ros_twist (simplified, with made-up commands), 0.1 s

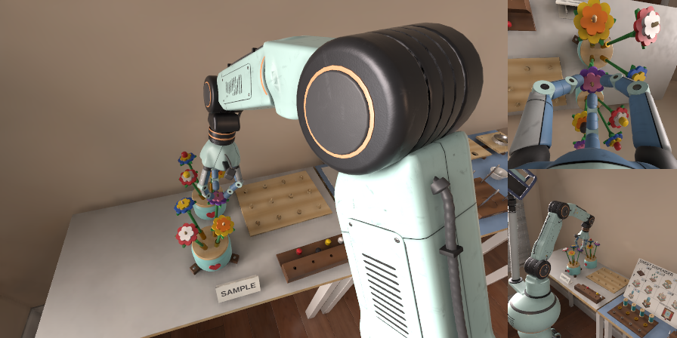R 454 168 1046, -18 20 -96, 48 87 9, 29, tips 0 -24 147, 19 11 146, -19 11 146. Base. Head -16 46. Camera 50 188 1533, 67 -19 -72, -28 -96 0

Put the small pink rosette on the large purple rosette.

twist: {linear: {x: -0.047, y: -0.124, z: -0.004}, angular: {x: -0.07, y: -0.07, z: 0.00}}
gripper: {position: 0.041}
thumb: {thumb_x: 0.000, thumb_y: 0.000, thumb_z: 0.000}
index: {index_x: 0.000, index_y: 0.000, index_z: 0.000}
middle: {middle_x: 0.000, middle_y: 0.000, middle_z: 0.000}
cmd_vel: {linear: {x: 0.000, y: 0.000}, angular: {z: 0.00}}
head: {pan: 0.00, tilt: 0.00}
